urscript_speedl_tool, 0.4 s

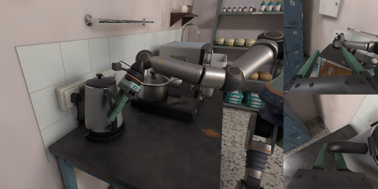R -104 295 486, -52 78 -35, -50 6 86, 23. L 644 94 259, -98 7 18, 15 -32 94, 80. Camera 436, 0 40 92, 100 -1 0

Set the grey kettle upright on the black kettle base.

speedl(in_tool([-0.019, 0.000, 0.027, 0.00, 0.00, 0.00]), a=5) # right
rq_move(255) # right
speedl(in_tool([0.000, 0.000, 0.000, 0.00, 0.00, 0.00]), a=5) # left
rq_move(0) # left
